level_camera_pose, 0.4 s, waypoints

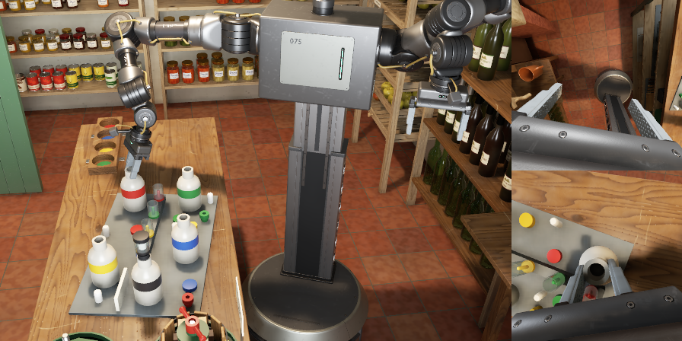R -406 1034 1541, -30 94 -17, -51 -1 86, 37. L 446 684 1205, 0 100 0, -97 0 24, 110. Base. Camera 1187, 0 55 83, 100 -1 0
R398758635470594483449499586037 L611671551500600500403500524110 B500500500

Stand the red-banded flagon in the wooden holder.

R392749652470594483449500586025 L612671551
